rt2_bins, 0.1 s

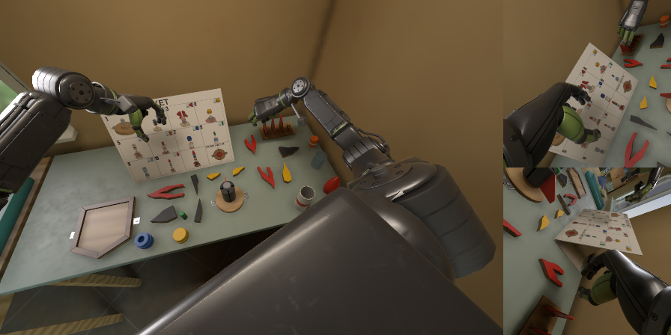R 549 -395 138, 45 -5 -89, 28 95 9, 22, tips 15 28 124, 23 65 126, 6 65 126, -10 40 66, -21 39 60. L 583 -23 275, 0 0 -100, -62 79 0, 62, tips 15 -8 125, 24 -85 126, 7 -85 126, -10 -40 66, -22 -39 60. Base. Camera 83 -42 675, 46 -31 -83, -56 -83 0

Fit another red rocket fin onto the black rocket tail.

0 136 113 121 124 115 128 197 128 128 128 128 128 128 128 128 128 128 128 128 128 128 128 128 128 128 128 128 128 90 128 128 128 128 128 128 128 128 128 128 128 128 128 128 128 128 128 128
